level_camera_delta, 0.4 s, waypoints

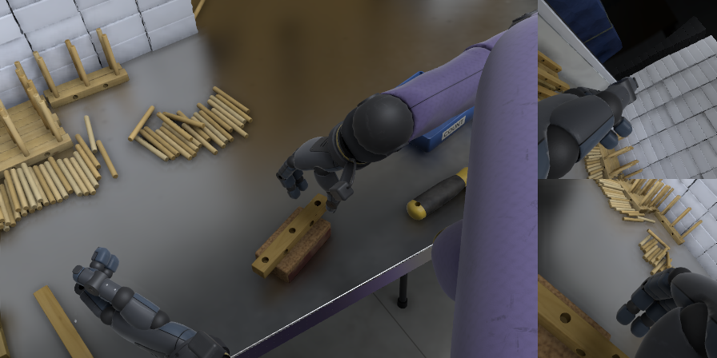R -2 685 586, 0 100 0, -78 0 62, 43, tips 17 11 106, 26 69 107, 7 69 107. L -184 507 370, -5 -21 98, 99 -16 1, 0, tips 59 -81 68, 26 -79 102, 7 -79 102. Camera 1515, -7 74 67, 100 10 0

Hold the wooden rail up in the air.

R497524504500501500483t500514498i500489498m500493499 L500500500500500500500t500500501i500501500m500501500
